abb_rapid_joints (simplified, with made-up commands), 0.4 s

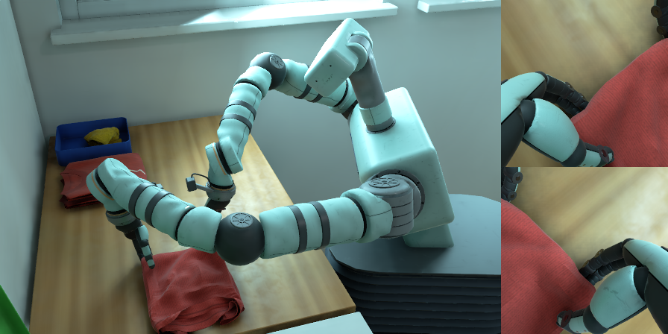R joints 144 14 -105 76 140 -67 166, 509 210 811, -15 67 -72, 41 -62 -67, 40, tips 12 13 105, 18 67 106, 4 66 105. L joints 106 55 -67 61 144 -133 20, 632 270 810, -45 52 -73, -29 68 67, 43, tips 12 -11 105, 18 -66 105, 4 -66 105. Torso joints 63. Base. Camera 362 1027 1536, 7 -84 -53, -100 -8 0
T_ROB_R: MoveAbsJ [144.4,14.0,-105.2,75.8,140.3,-67.2,165.7], v10, fine, tool0;
T_ROB_R: g_MoveTo 40.4;
T_ROB_R: Set_thumb [12.4,13.4,104.6];
T_ROB_R: Set_index [18.0,66.9,105.8];
T_ROB_R: Set_middle [3.6,65.8,105.4];
T_ROB_L: MoveAbsJ [105.7,54.9,-66.7,60.9,143.8,-133.3,20.5], v10, fine, tool0;
T_ROB_L: g_MoveTo 42.9;
T_ROB_L: Set_thumb [12.3,-10.7,104.9];
T_ROB_L: Set_index [17.7,-66.0,105.4];
T_ROB_L: Set_middle [3.6,-66.4,105.1];
Set_torso [63.1];
Set_base [0.0,0.0,0.0];

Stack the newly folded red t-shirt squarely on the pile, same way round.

T_ROB_R: MoveAbsJ [144.0,13.7,-105.4,75.8,139.7,-66.7,165.8], v20, fine, tool0;
T_ROB_R: g_MoveTo 26.1;
T_ROB_R: Set_thumb [12.5,19.6,104.6];
T_ROB_R: Set_index [18.0,56.3,105.8];
T_ROB_R: Set_middle [3.7,57.5,105.3];
T_ROB_L: MoveAbsJ [105.1,54.7,-66.5,60.9,143.0,-132.6,20.0], v20, fine, tool0;
T_ROB_L: g_MoveTo 29.6;
T_ROB_L: Set_thumb [12.4,-17.4,104.9];
T_ROB_L: Set_index [17.7,-58.0,105.4];
T_ROB_L: Set_middle [3.7,-58.4,105.5];
Set_base [-0.1,0.1,0.0];
